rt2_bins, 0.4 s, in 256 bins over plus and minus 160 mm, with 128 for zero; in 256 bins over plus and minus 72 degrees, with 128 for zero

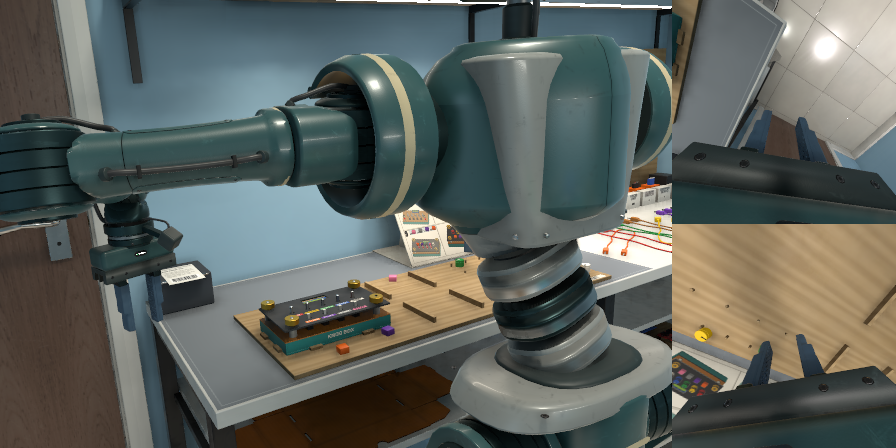R 463 -312 79, 0 1 -100, -65 76 0, 35. L 357 435 125, 0 0 -100, -31 95 0, 35. Base. Camera -488 539 448, 86 -45 -24, -48 -88 -6

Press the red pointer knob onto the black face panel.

0 158 47 124 128 128 137 175 128 128 128 128 128 128 175 128 128 128
